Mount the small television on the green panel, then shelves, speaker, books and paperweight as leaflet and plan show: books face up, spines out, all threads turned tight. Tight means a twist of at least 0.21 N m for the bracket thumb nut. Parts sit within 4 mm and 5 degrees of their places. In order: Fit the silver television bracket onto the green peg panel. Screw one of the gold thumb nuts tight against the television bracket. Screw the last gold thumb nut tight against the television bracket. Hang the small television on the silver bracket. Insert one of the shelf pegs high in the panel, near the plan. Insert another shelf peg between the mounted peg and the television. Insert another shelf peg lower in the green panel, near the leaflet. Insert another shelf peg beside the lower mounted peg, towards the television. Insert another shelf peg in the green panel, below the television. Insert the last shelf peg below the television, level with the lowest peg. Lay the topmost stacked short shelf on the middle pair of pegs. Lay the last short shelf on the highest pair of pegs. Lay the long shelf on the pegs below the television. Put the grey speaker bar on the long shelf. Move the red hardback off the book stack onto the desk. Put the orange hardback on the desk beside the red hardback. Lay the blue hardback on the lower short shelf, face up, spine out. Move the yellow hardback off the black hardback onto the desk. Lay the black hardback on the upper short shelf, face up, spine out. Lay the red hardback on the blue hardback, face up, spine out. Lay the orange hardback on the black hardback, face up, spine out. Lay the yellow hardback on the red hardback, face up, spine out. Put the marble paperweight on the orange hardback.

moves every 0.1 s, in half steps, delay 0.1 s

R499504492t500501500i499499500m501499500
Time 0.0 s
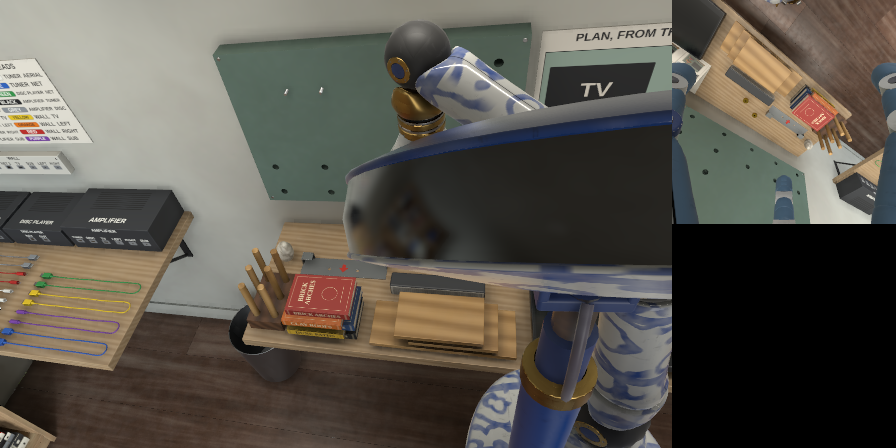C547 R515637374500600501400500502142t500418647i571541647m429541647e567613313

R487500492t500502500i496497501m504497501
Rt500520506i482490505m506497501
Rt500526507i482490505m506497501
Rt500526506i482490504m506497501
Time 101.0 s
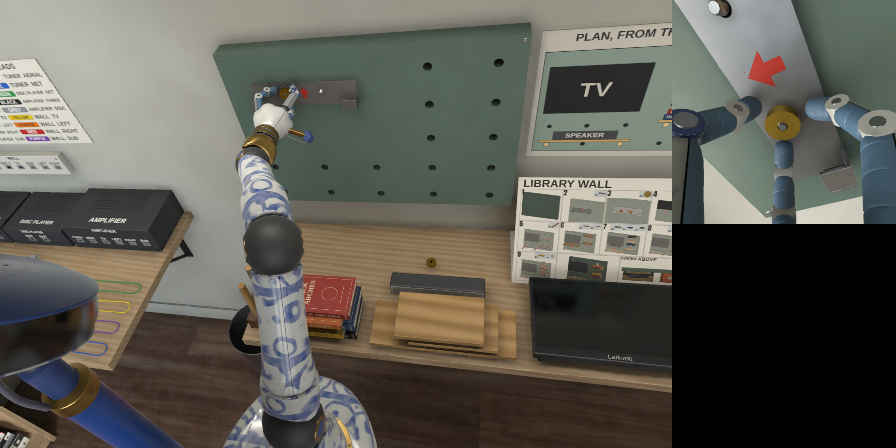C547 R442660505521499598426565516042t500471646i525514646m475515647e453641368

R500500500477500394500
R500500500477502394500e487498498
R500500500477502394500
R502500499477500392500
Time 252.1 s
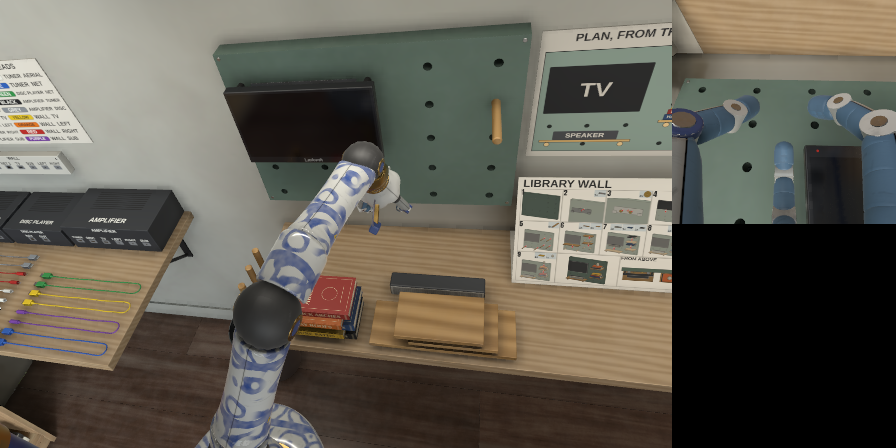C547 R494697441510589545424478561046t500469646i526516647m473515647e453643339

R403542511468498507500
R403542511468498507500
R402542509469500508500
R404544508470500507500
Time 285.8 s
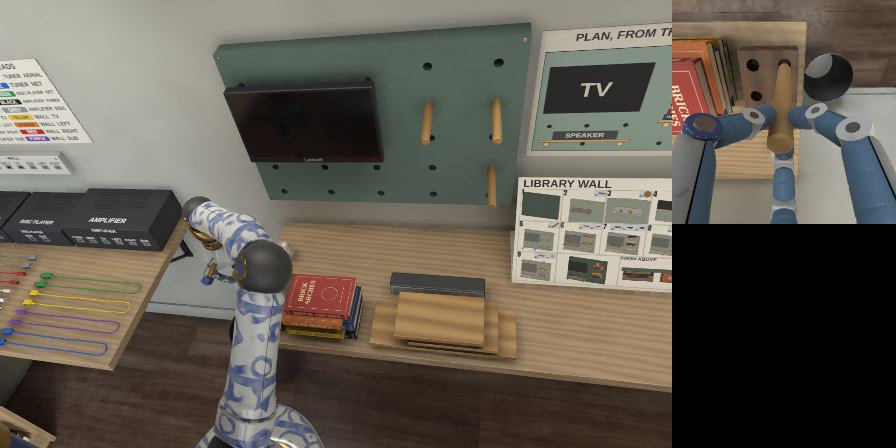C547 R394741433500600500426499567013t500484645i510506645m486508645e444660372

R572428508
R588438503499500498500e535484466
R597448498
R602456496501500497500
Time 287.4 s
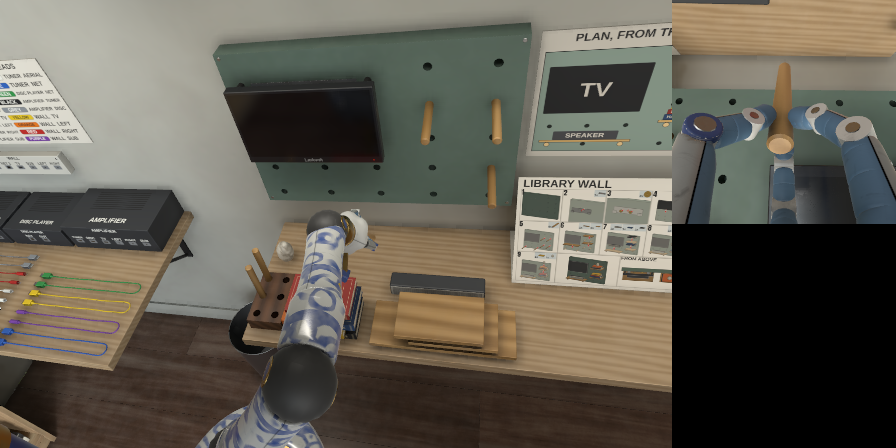C547 R481712431513576564423467555013t500484645i510506645m486508645e466646313

R608510508547500491500
R606518514551498491500
R598526524556498491500
R588530536557500490500e521514572
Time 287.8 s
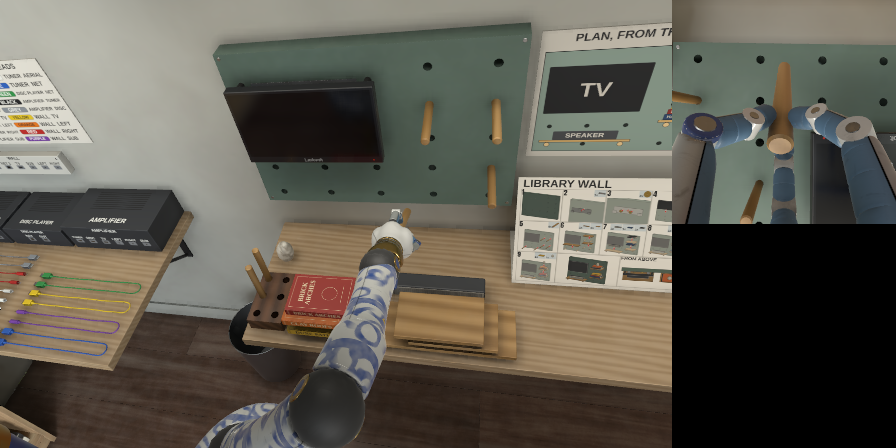C547 R505714434516548586420455540013t500484645i510506645m486508645e474652307

R571530542556502487500e548544573
R555538545549502488500e571576561
R530540545540502490500
R512534539531502494500
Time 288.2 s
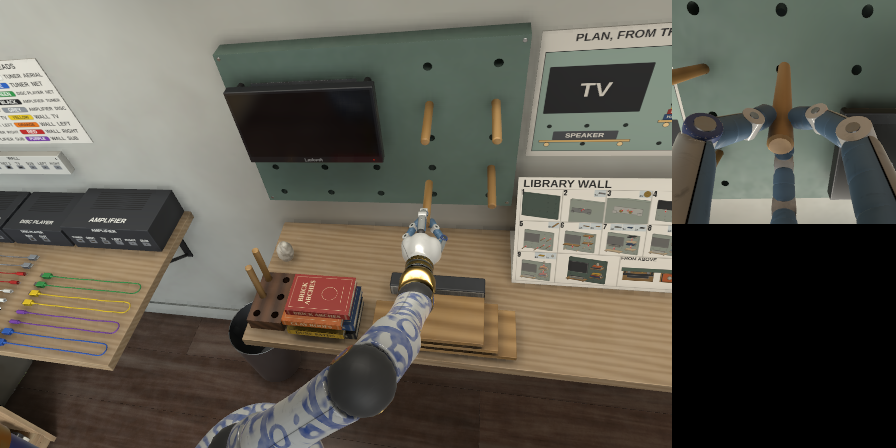C547 R519720444518511598416450521013t500484645i510506645m486508645e484661320

R502520523518502496500
hold
R499502503
hold
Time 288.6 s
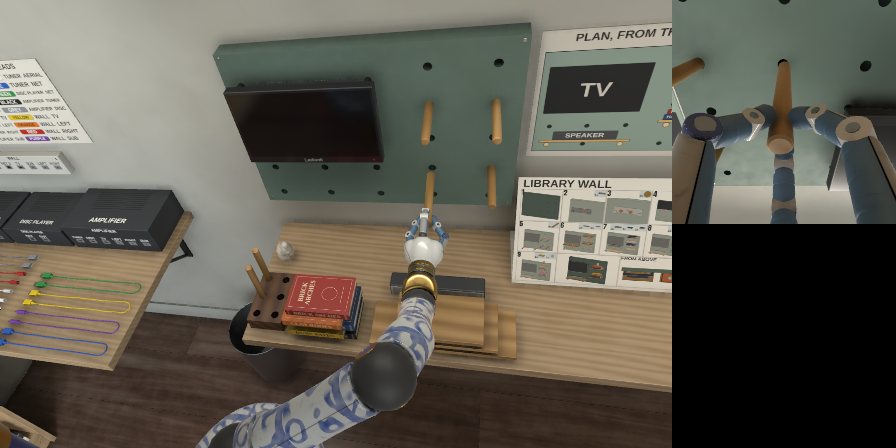C547 R520723448519500598415451517013t500484645i510506645m486508645e491671325

hold
hold
R502504514504502500500
R505506529506504499500i479486485m523486484
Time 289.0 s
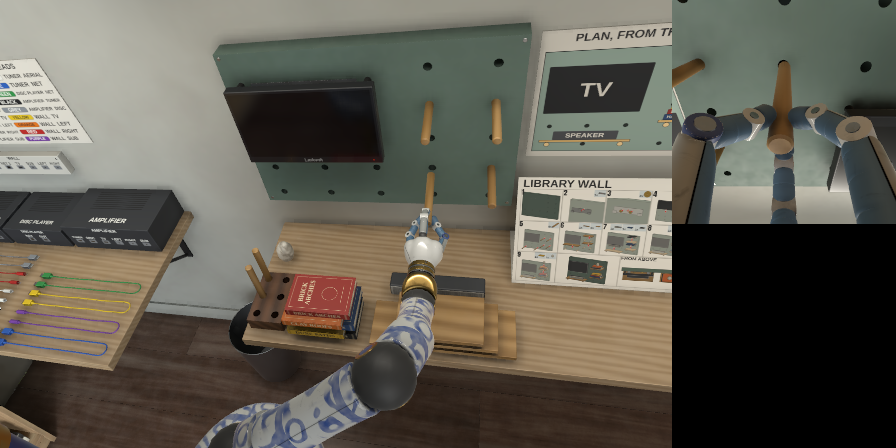C547 R520723448520500598415451517013t500484645i510506645m486508645e491672325

R503506530504504500500
R503500521
R503498516
R502498514
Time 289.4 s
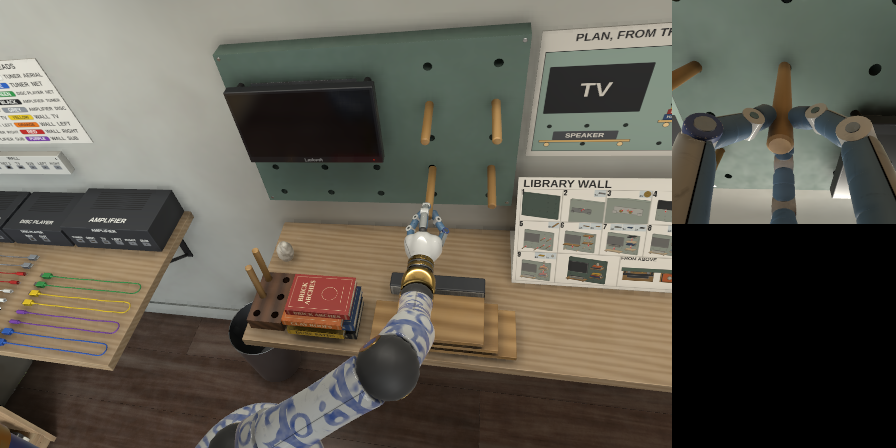C547 R521724454522497598415450517013t500484645i510506645m486508645e493675330

R500500509
hold
hold
R505498515
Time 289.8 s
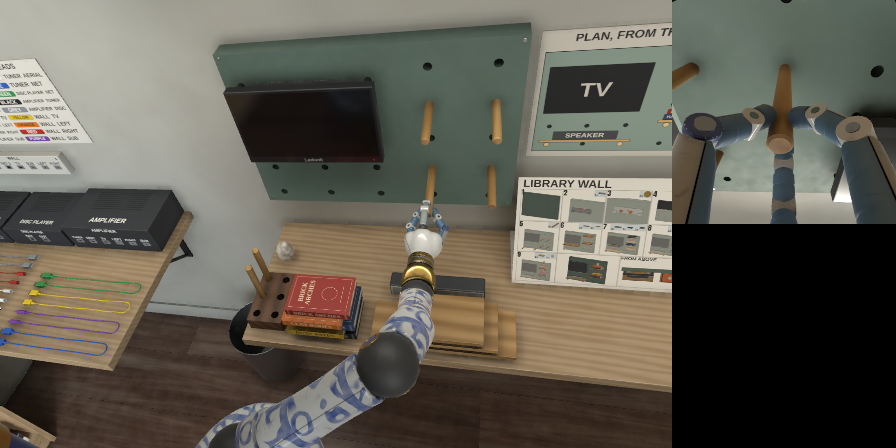C547 R521724456522497598415450517013t500484645i510506645m486508645e493676332

R507498532
R506500537
R506500531
R506500522
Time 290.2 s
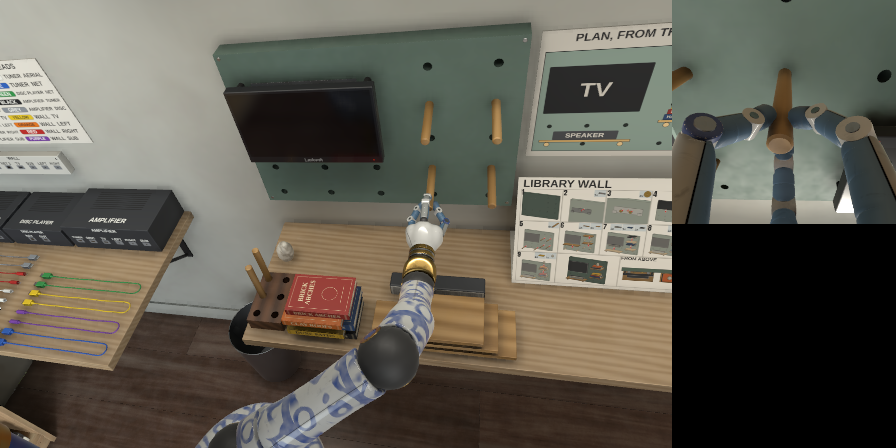C547 R522724462522497598415450517013t500484645i510506645m486508645e493678336

R505500515
R502500513
R502500514
hold
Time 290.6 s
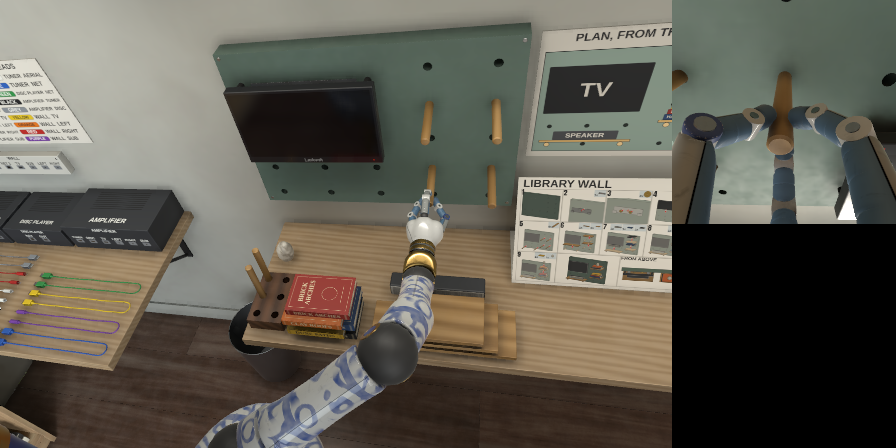C547 R523724465522497598415450517013t500484645i510506645m486508645e493680338

hold
R501502502
hold
hold
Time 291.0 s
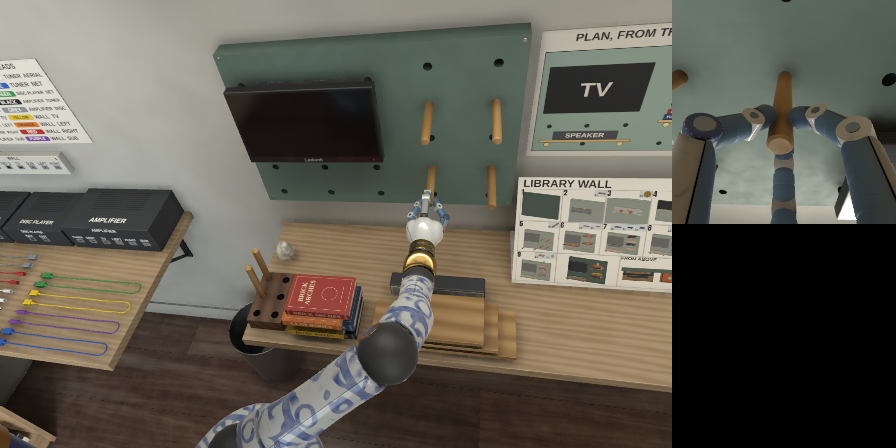C547 R523724464522497598415450517013t500484645i510506645m486508645e493679338

hold
R501500502
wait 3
Rt500517491i480487486m522487485
R502500504t500508496i490494494m511493494
R502498508t500499500i499500500m501500500
R502498510i501500500m499500500
Rt500498500i501501500m499501500
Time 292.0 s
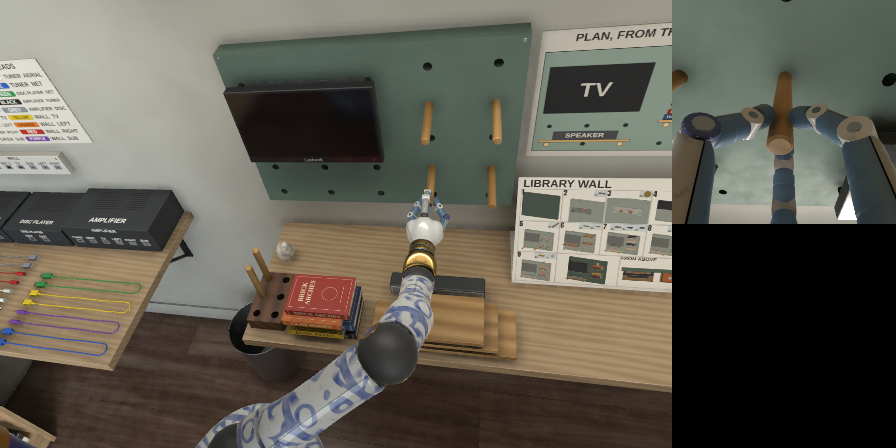C547 R523724465522497598415450517016t500483645i511507646m485509646e493679339

Rt500498500i501501500m498501500
Rt500497500i502501500m498501500
Rt500490501i512507500m491505500
R500500500t500489501i515508500m490505500
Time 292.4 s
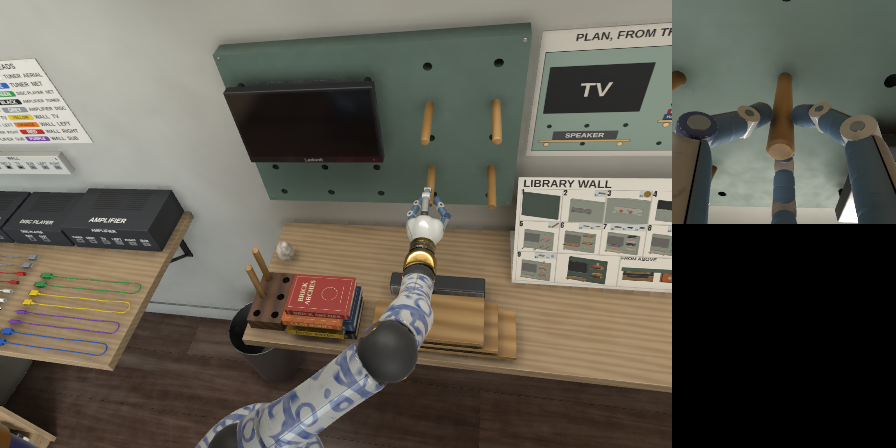C547 R523724466522497598415450517021t500480645i514508646m483510646e493680339

Ri512506501m492505501
Rm495503501
hold
Rt500499500
R498500486
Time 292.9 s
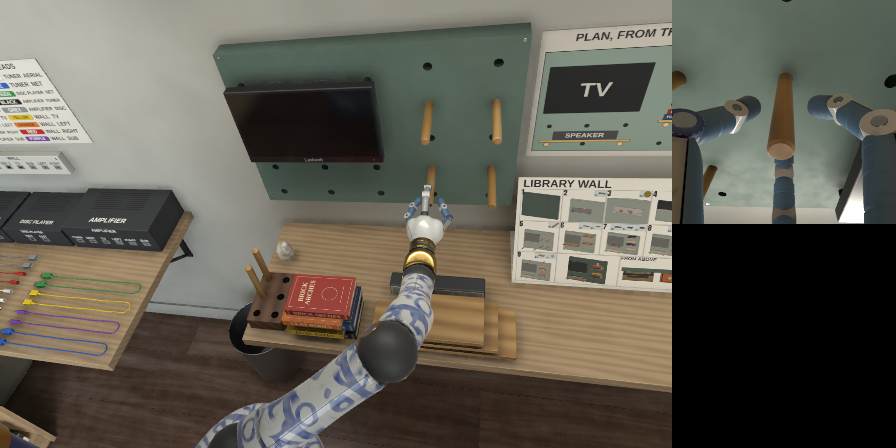C547 R523724466522497598415450517045t500470646i527515647m474515647e493680339

R493500461
R489498443
R486498438
R481498447486498502500
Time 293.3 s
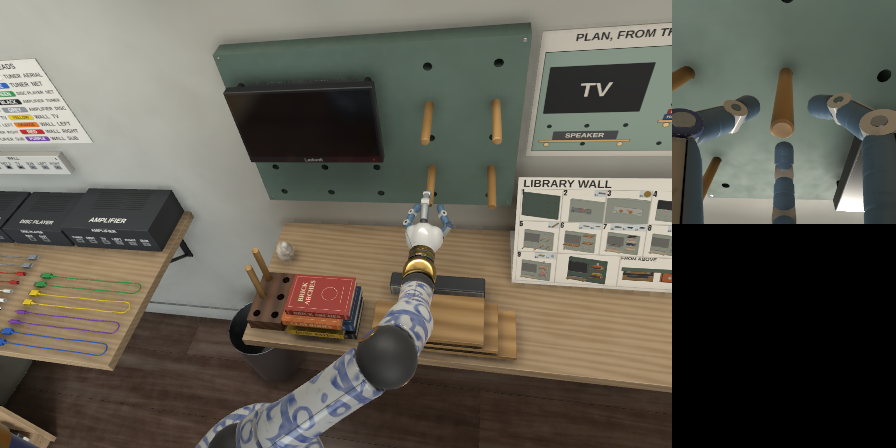C547 R522724458522497597415450518046t500469646i527515647m473516647e492676334

R475496461462498509500e453422467
R455494475444498513500e425402478
R432494483434500514500e410404492
R412496491434500514500
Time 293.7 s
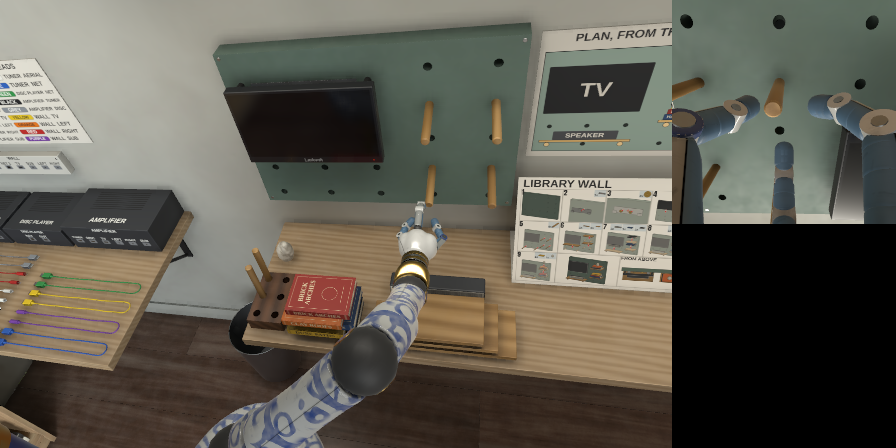C547 R515724449520521596418451528046t500469646i527515647m473516647e483661328

R401498496437500512500
R396500501442500512500
R393500504446500512500
R394502506451500510500
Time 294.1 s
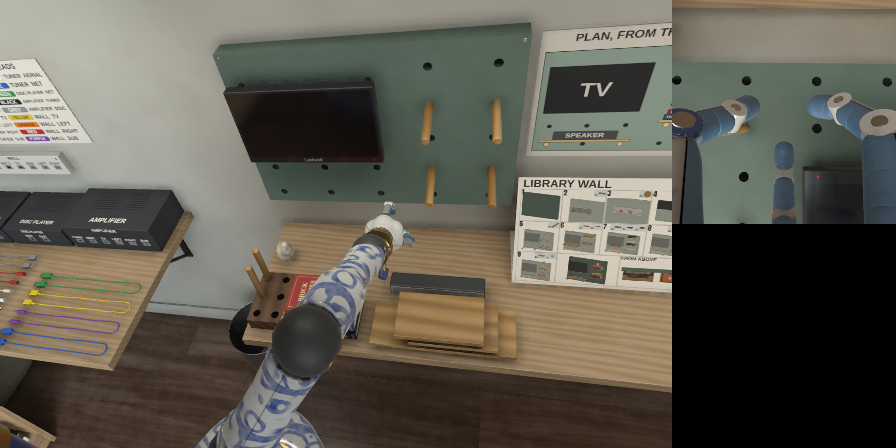C547 R495725447516563576422461549046t500469646i527515647m473516647e466648330

R395504508453500509500
R394504510454500511500
R392506511456500510500
R392508511458500509500
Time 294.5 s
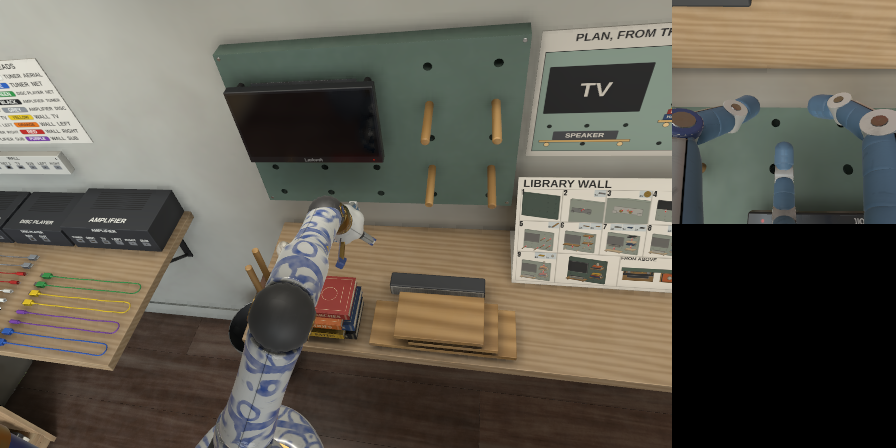C547 R472727448511586550425474560046t500469646i527515647m473516647e458646340

R394510510458500509500
R394512510460500510500
R394514510460500510500
R393516509464500508500
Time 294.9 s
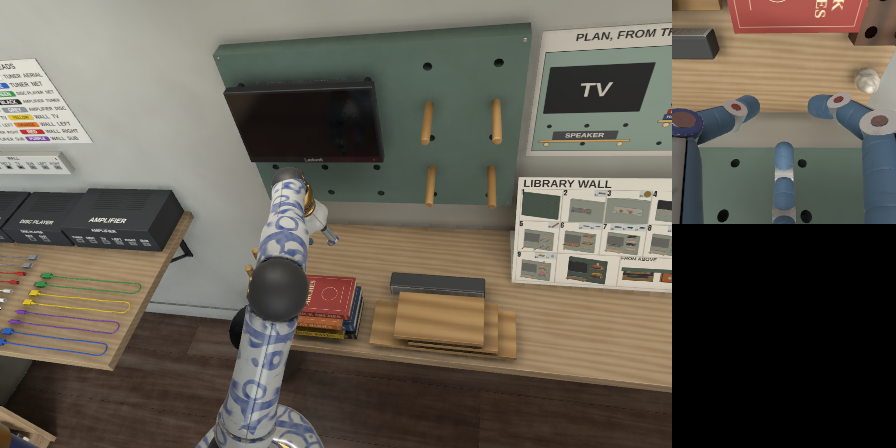C547 R449729449504597522426488566046t500469646i527515647m473516647e454651355

R395520508472500507500
R395522503484500503500
R396524501492500502500e464520535
R400526499498500501500e466514527
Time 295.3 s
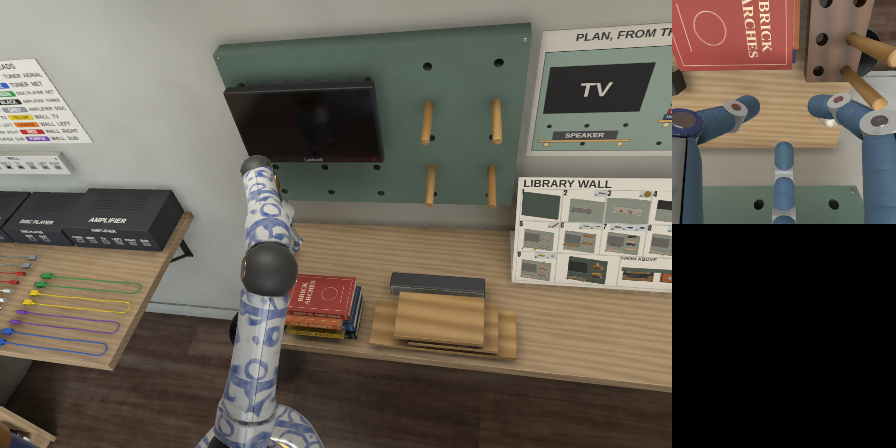C547 R425733449500600501426499567046t500469646i527515647m473516647e446659370

R407530500
R417530497
R431528495
R446526494
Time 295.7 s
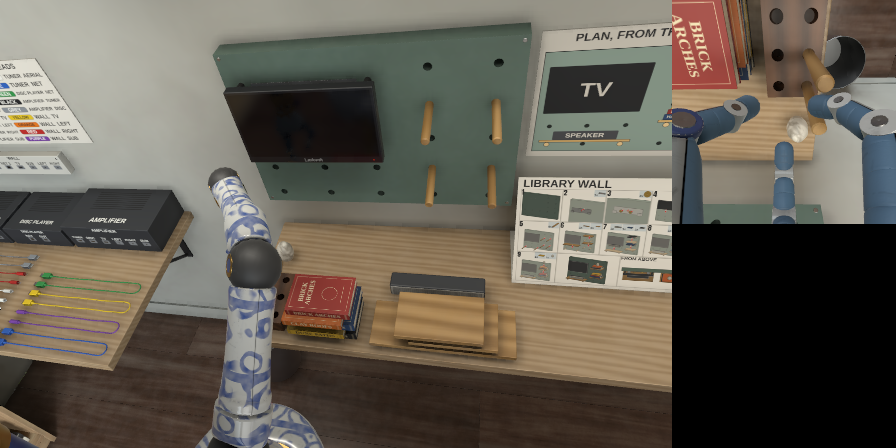C547 R405740449500600500426500568046t500469646i527515647m473516647e438662376

R459522493
R473516495
hold
hold
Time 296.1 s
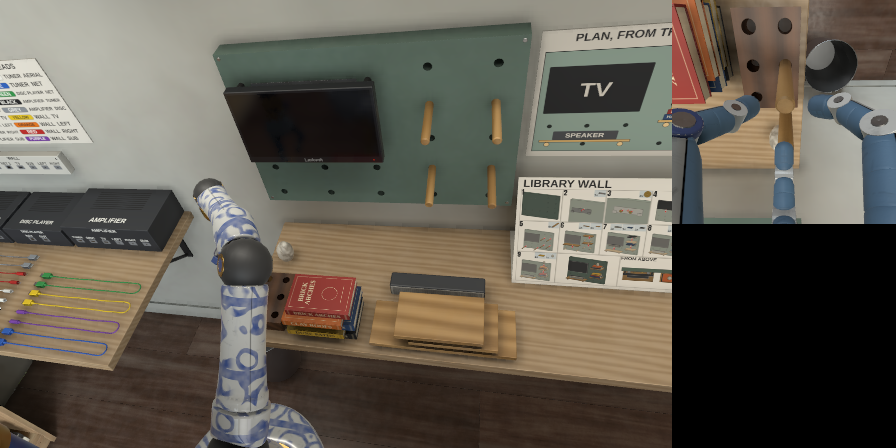C547 R396744448500600500426500568046t500469646i527515647m473516647e433664378

hold
hold
R499516498t500503500i497498500m503498500
R499534498t500505500i495498500m505497500
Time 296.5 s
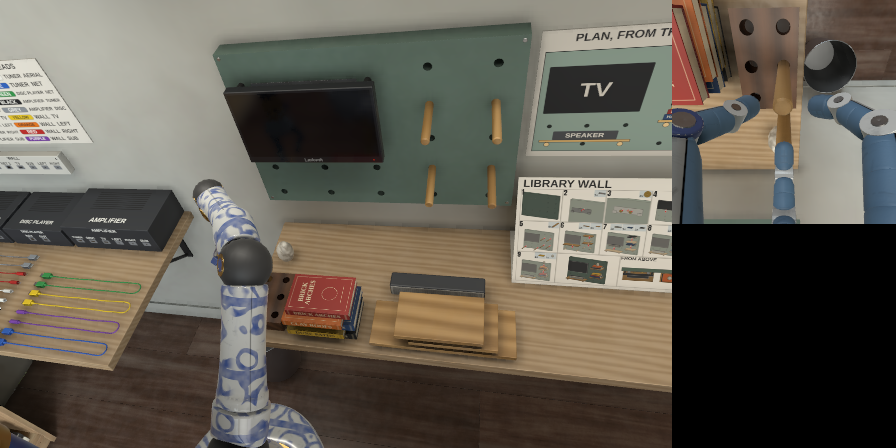C547 R395745448500600500426500568046t500469646i527515647m473516647e434664378

R500540500i495498500
R500538500t500504500i495497500m505497500
R500534500t500504500i495497500m505497500
R500530500t500504500i495497500m505497500
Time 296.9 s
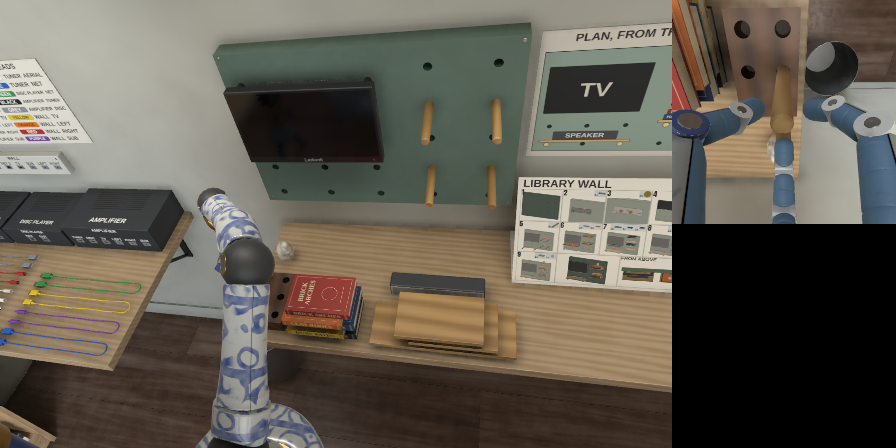C547 R395753448500600500426500568035t500474646i522513647m478513647e434666380

R499516498t500504500i495497500m505497500
R499504498t500504500i495497500m505497500
Rt500504500i495497500m505497500
Rt500504500i495497500m505497500
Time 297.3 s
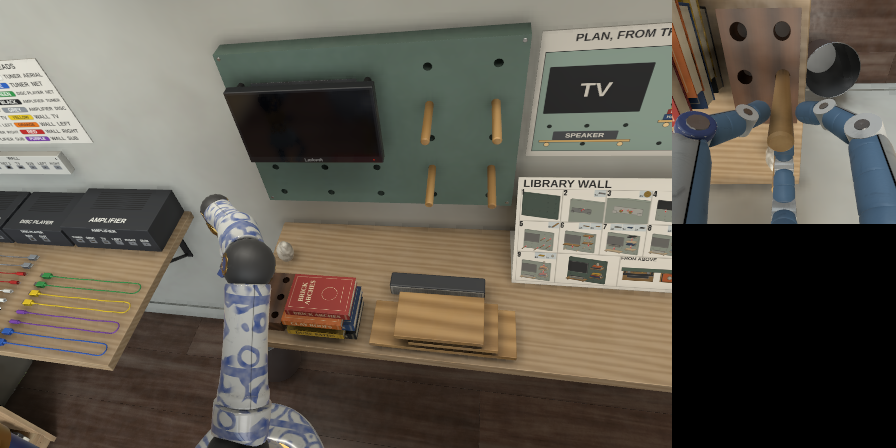C547 R395757447500600500426500568023t500479646i516509647m484510647e434667381

Rt500505500i495497499m505497499
Rt500499500i497498499m501499499
Rt500507496i490494494m510494494
Rt500515492i481489487m519489487
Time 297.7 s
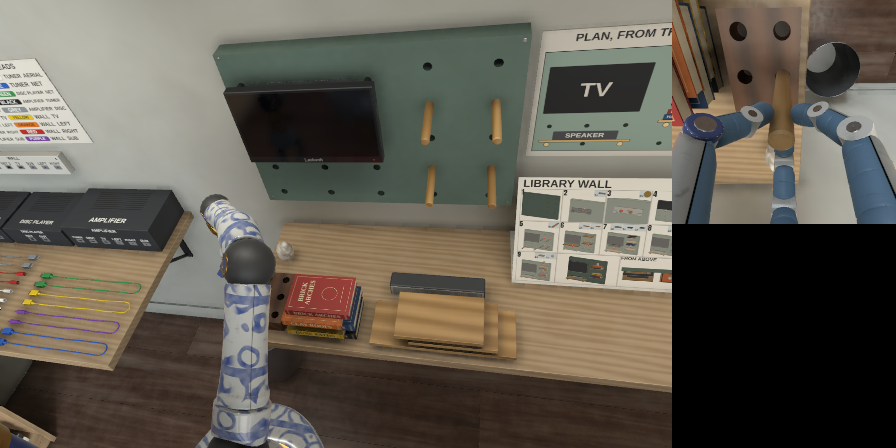C547 R395757448500600500426500568017t500482647i513508647m486508647e434667381

Rt500521489i475486482m526486482
Rm525486483
Ri477486484
Rm523485484
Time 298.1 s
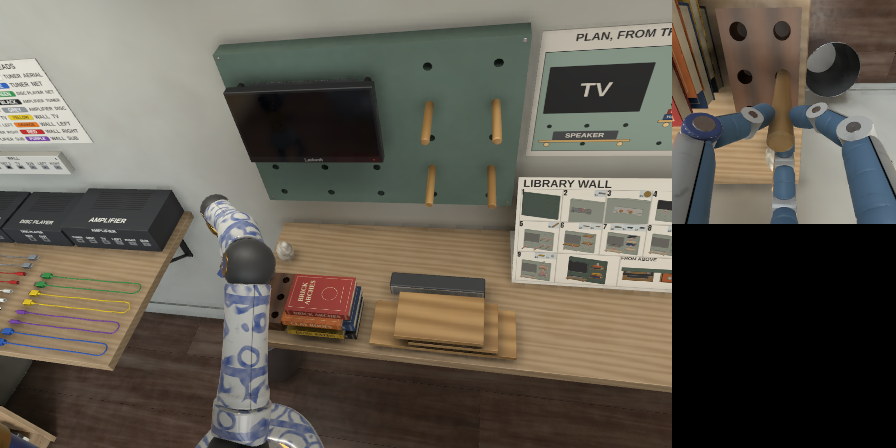C547 R395757448500600500426500568013t500483646i511507646m488507646e434667381

R500496500
R500474500
R502450499
R502436499e504482485
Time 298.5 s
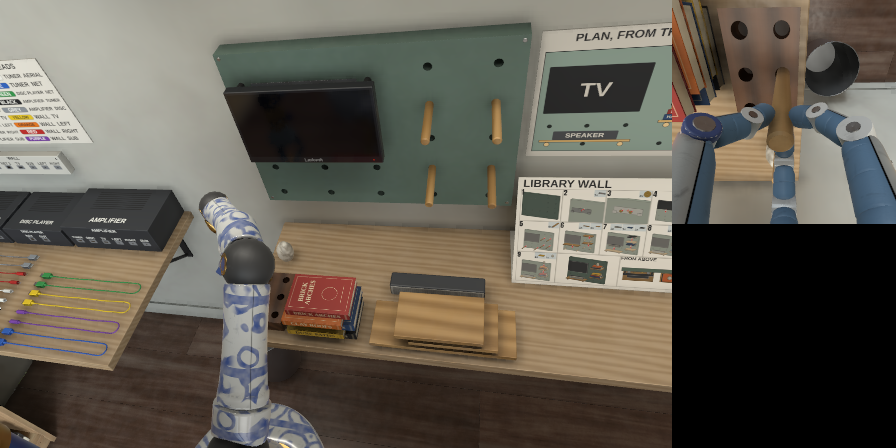C547 R395753448500600500426500568013t500483646i511507646m488507646e434666380

R506430499e504482485
R525426497e511476477
R548426493
R571432491
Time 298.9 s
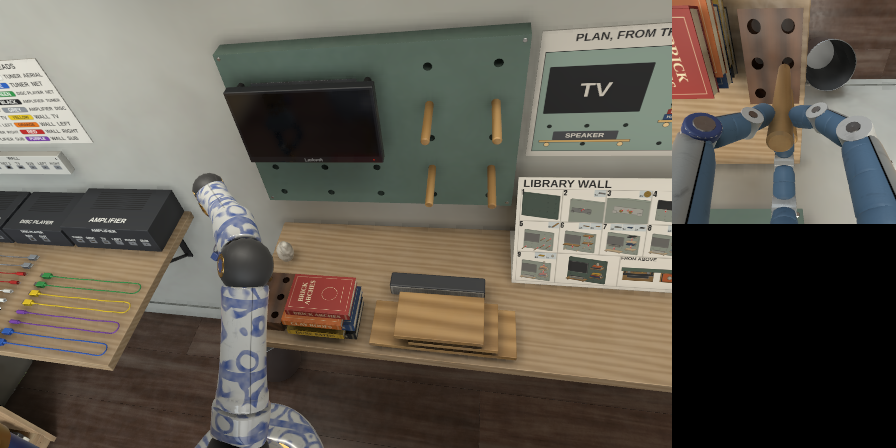C547 R399737447499600500426499568013t500483646i511507646m488507646e435661376

R581440488
R590450488502500499500
R596460488505498497500
R600468486519494493500
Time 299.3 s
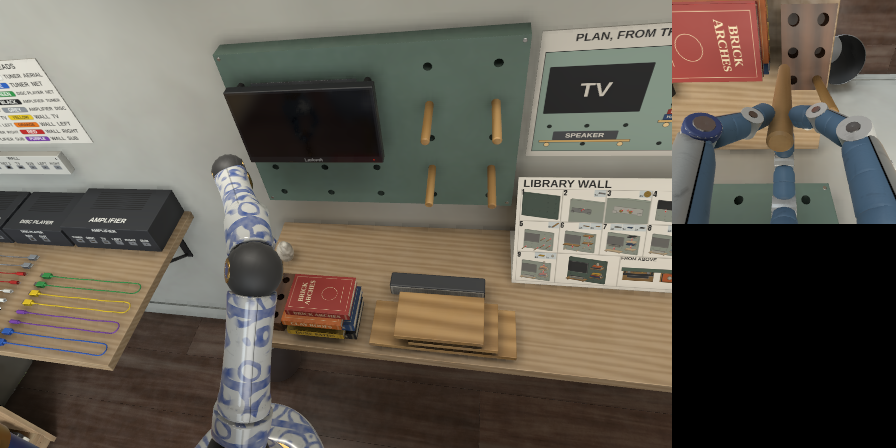C547 R417725445499600502426498567013t500483646i511507646m488507646e442655367

R600476486533492491500e531448406
R601484485546488489500e518444389
R602492487551486487500e499448385
R601500489554488483500e487458398
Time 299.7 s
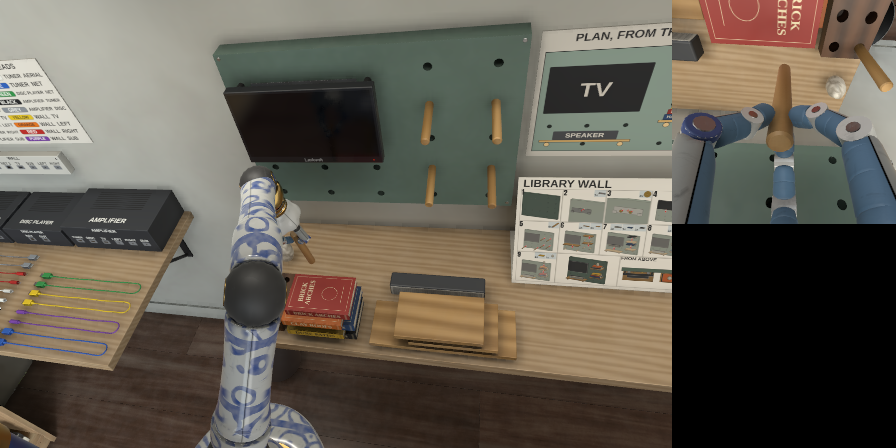C547 R440721443505595530421486559013t500483646i511507646m488507646e448645349

R600510492556488482500
R596522497555488481500
R589528502555490481500
R568530503548492484500
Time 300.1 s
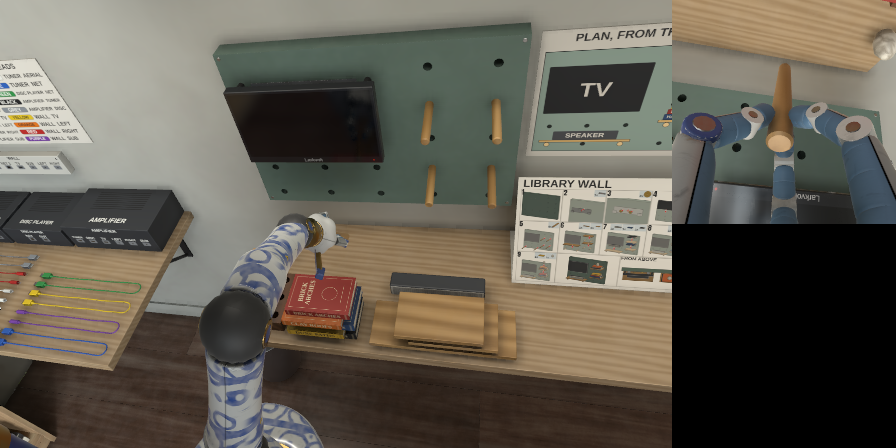C547 R462723443513574566414476544013t500483646i511507646m488507646e445638331

R546526505537492489500e476502534
R537522507532496489500e500510538
R541526507532498487500
R543538515537496485500
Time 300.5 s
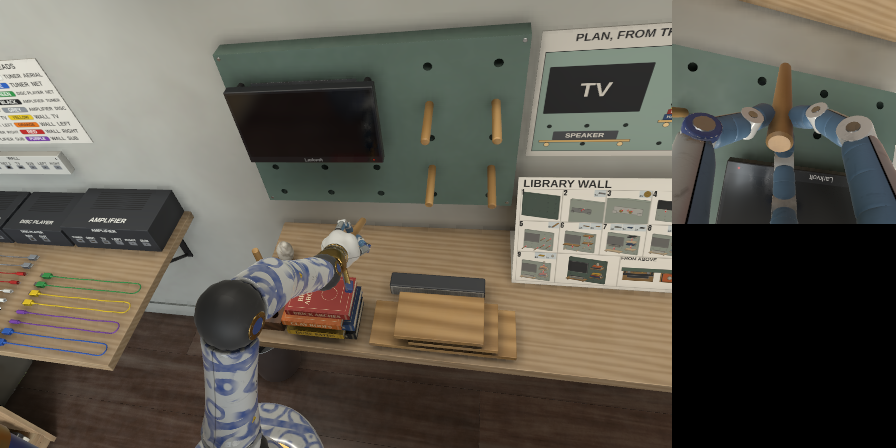C547 R473729445515552584409473533013t500483646i511507646m488507646e442639337

R545558525548496479500
R541572529551498478500
R524572528546498480500
R512560525537498485500
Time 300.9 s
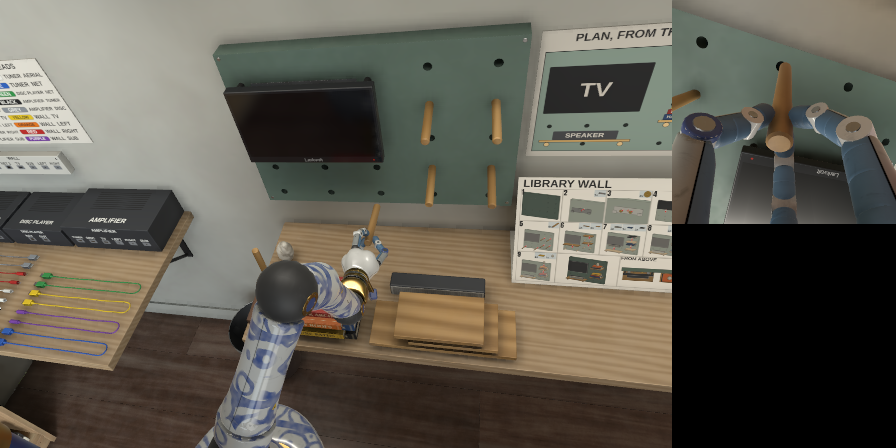C547 R482741451518520596405478523013t500483646i511507646m488507646e457652353

R504548522530500488500t500520489i478486485m522484484
R501534515520500491500
R499516507
R498504501
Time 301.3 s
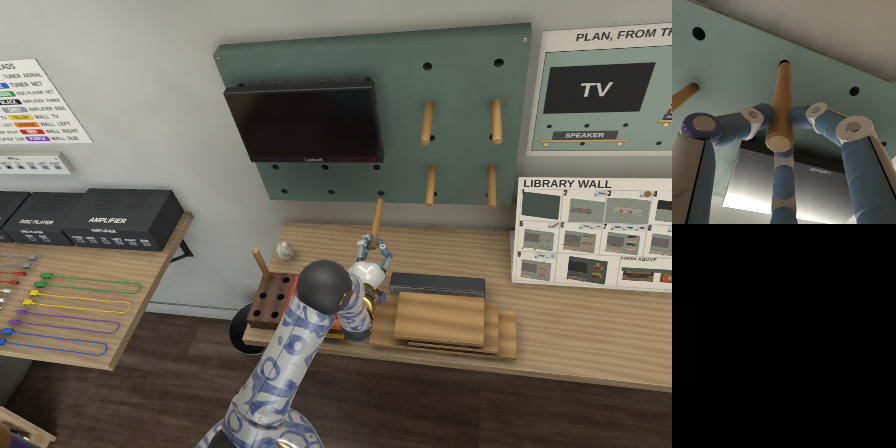C547 R483749455519500598403483518013t500483646i511506646m488507646e468671366

hold
hold
hold
R499500516503506501500
R499500529504508500500
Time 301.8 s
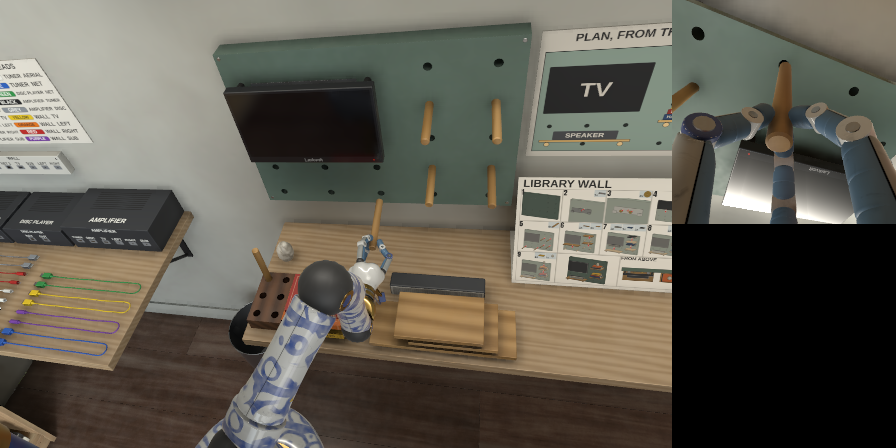C547 R483749455519500598403483518013t500483646i511506646m488507646e469672367

R497500521504506500500
R499498507
hold
hold
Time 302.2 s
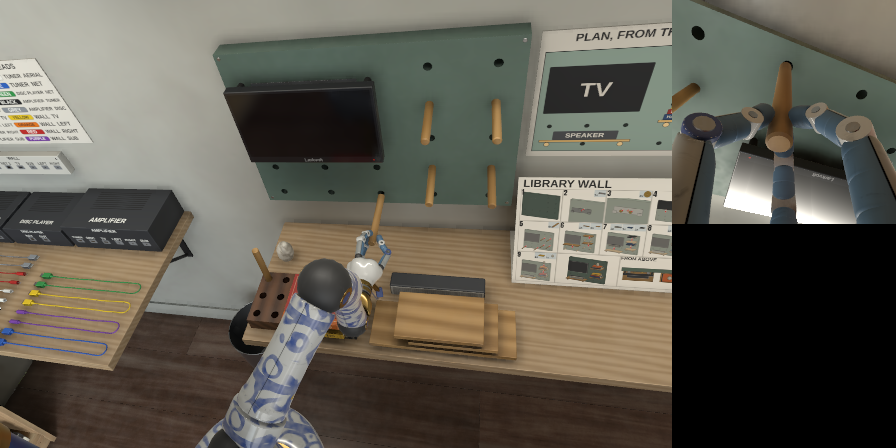C547 R483749459523497597404482522013t500483646i511506646m488507646e468674370

R499500503
R498498505i479485485
R499500512
R502500514
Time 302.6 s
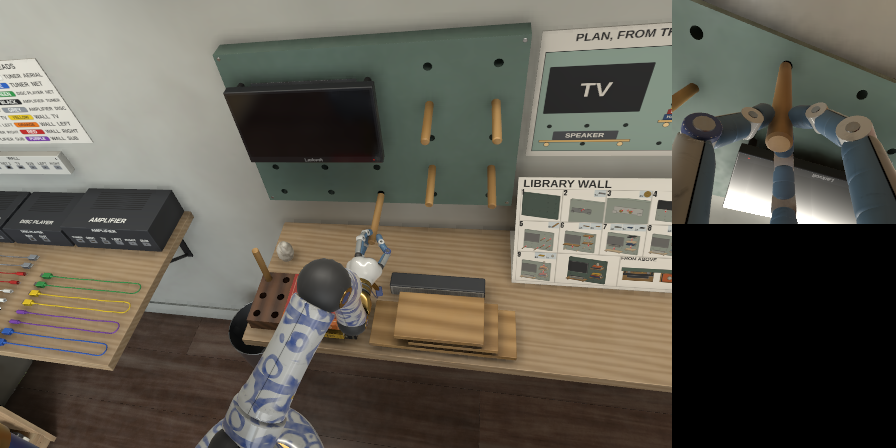C547 R483749460523497597404482522013t500483646i511506646m488507646e467674370

R503500516
R503498516
hold
hold
